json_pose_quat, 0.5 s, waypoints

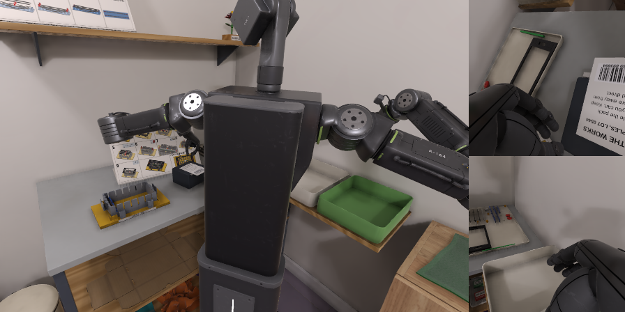R 326 -270 324, -11 51 -85, 98 18 -2, 81, tips 13 -10 103, 18 89 104, 3 90 105, -11 90 102, -24 88 86. L 374 410 127, -2 27 -96, -66 71 22, 11, tips 13 -27 105, 20 -51 106, 6 -51 106, -8 -34 55, -18 -33 50. Base. Camera -568 -118 578, 87 28 -40, 32 -95 4
{"right": {"position": [0.326, -0.270, 0.324], "rotation": [0.216, -0.618, -0.737, -0.167], "gripper": 0.081, "thumb": [0.013, -0.010, 0.103], "index": [0.018, 0.089, 0.104], "middle": [0.003, 0.090, 0.105], "ring": [-0.011, 0.090, 0.102], "little": [-0.024, 0.088, 0.086]}, "left": {"position": [0.374, 0.410, 0.127], "rotation": [0.039, -0.354, 0.925, 0.132], "gripper": 0.011, "thumb": [0.013, -0.027, 0.105], "index": [0.020, -0.051, 0.106], "middle": [0.006, -0.051, 0.106], "ring": [-0.008, -0.034, 0.055], "little": [-0.018, -0.033, 0.050]}, "base": [0.000, 0.000, 0.000]}

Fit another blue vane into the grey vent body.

{"right": {"position": [0.320, -0.266, 0.327], "rotation": [0.213, -0.618, -0.738, -0.168]}, "left": {"position": [0.369, 0.414, 0.127], "rotation": [0.042, -0.354, 0.925, 0.129], "gripper": 0.012, "thumb": [0.012, -0.027, 0.105], "middle": [0.006, -0.051, 0.105]}, "base": [0.033, -0.009, -0.094]}
